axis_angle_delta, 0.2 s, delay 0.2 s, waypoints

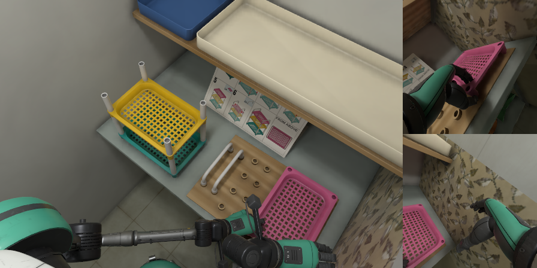R 421 -167 322, 30 -19 -94, 56 -76 33, 96, tips 15 -12 123, 21 106 124, 4 106 125, -13 107 122, -28 104 102. L 449 -36 37, 30 -17 -94, -83 45 -35, 37, tips 15 -22 124, 24 -70 126, 6 -77 125, -10 -40 66, -22 -39 60. Camera 170 -72 1094, 36 34 -87, 68 -73 0

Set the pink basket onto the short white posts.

right position: 0.3 -0.4 0.0; rotation: 0.70 0.35 -0.62 0.1; thumb: 0.0 0.0 0.0; index: 0.0 0.0 0.0; ring: 0.0 0.0 0.0
left position: 0.1 -0.2 -0.1; rotation: 0.78 0.42 0.45 0.6; gripper: 1.9; thumb: 0.2 -2.6 -0.8; index: -0.2 1.6 -0.4; middle: 0.0 1.3 -0.4; ring: 0.0 0.0 -0.2; little: 0.1 0.0 -0.2
